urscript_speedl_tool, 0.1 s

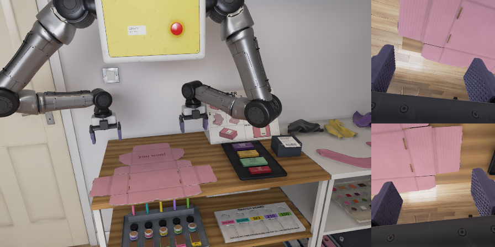R 21 458 1099, 0 100 1, 97 0 25, 94. L -344 457 1009, 0 100 0, 97 0 24, 94. Base. Camera 677, -1 37 93, 100 3 0

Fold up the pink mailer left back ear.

speedl(in_tool([0.000, 0.000, 0.000, 0.00, 0.00, 0.00]), a=5) # right
rq_move(0) # right
speedl(in_tool([0.000, 0.000, 0.000, 0.00, 0.00, 0.00]), a=5) # left
rq_move(0) # left
set_base([0.000, 0.053, -0.20])
